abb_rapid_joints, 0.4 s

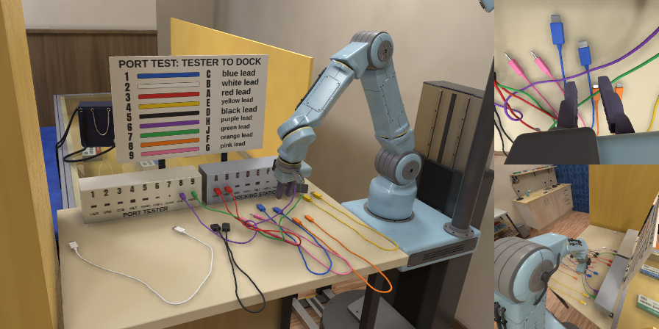R joints 0 22 11 114 -36 54 91, 504 26 72, 5 -20 -98, -98 -19 -1, 25. Torso joints 429. Base. Camera 1057 972 599, -39 -84 -38, -91 41 5
MoveAbsJ [0.3,21.8,10.9,113.9,-36.3,53.5,90.7], vmax, fine, tool0;
g_MoveTo 25.0;
Set_torso [428.8];
Set_base [0.0,0.0,0.0];

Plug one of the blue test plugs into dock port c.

MoveAbsJ [0.9,26.0,8.6,116.0,-36.9,46.4,93.6], vmax, fine, tool0;
Set_base [0.0,-0.2,0.0];
